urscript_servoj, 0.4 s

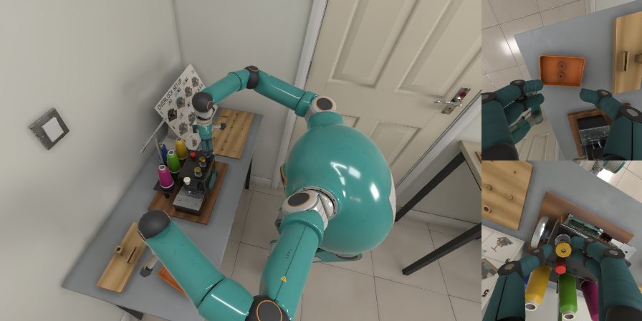R joints 121 44 -71 93 99 -96 -45, 503 -22 184, 1 0 -100, -52 86 -1, 28, tips 0 -24 146, 12 22 146, -12 22 146. L joints 83 111 -52 112 -73 86 15, 422 433 170, 1 1 -100, 98 -21 0, 50, tips 0 34 131, 12 -33 132, -12 -33 132. Torso joints 369. Base. Camera 179 618 918, 17 -64 -75, -95 -30 4
servoj([2.1098, 0.7725, -1.2357, 1.6236, 1.7195, -1.6753, -0.7821]) # right
rq_move(198) # right
set_thumb([0.000, -0.024, 0.146]) # right
set_index([0.012, 0.022, 0.146]) # right
set_middle([-0.012, 0.022, 0.146]) # right
servoj([1.4442, 1.9398, -0.9087, 1.9614, -1.2801, 1.4955, 0.2563]) # left
rq_move(155) # left
set_thumb([0.000, 0.034, 0.131]) # left
set_index([0.012, -0.033, 0.132]) # left
set_middle([-0.012, -0.033, 0.132]) # left
set_torso([0.369])
set_base([0.000, 0.000, 0.0000])

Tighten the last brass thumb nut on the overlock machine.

servoj([2.1096, 0.7746, -1.2363, 1.6289, 1.7205, -1.6746, -0.7591]) # right
rq_move(218) # right
set_thumb([0.000, -0.018, 0.146]) # right
set_index([0.012, 0.017, 0.146]) # right
set_middle([-0.012, 0.019, 0.146]) # right
set_index([0.012, -0.033, 0.131]) # left
set_middle([-0.012, -0.032, 0.131]) # left
